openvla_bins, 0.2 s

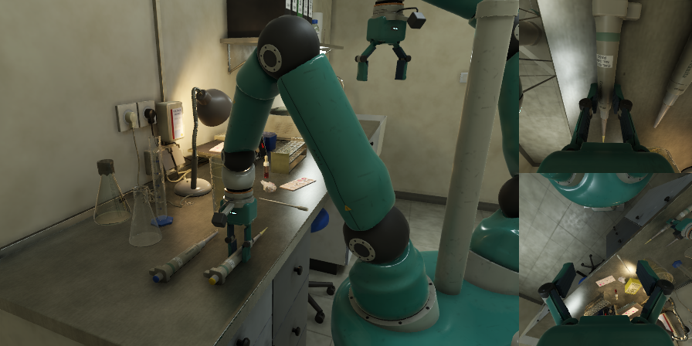R 282 -214 817, 1 95 30, -93 11 -34, 96. L -47 186 823, 0 96 27, -91 -11 39, 22. Camera 1343, -1 -95 -30

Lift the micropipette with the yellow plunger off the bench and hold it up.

127 129 133 124 131 131 149 129 122 126 128 128 128 0
